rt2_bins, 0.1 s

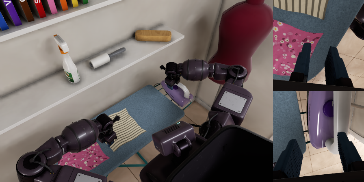R 580 -445 1043, 8 -32 -94, 11 -94 33, 58. L 516 116 1013, 1 1 -100, -99 -16 -1, 26. Camera -24 328 1984, 55 -42 -72, -63 -78 -2

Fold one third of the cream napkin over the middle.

0 123 146 127 131 132 147 110 128 128 128 128 128 128 185
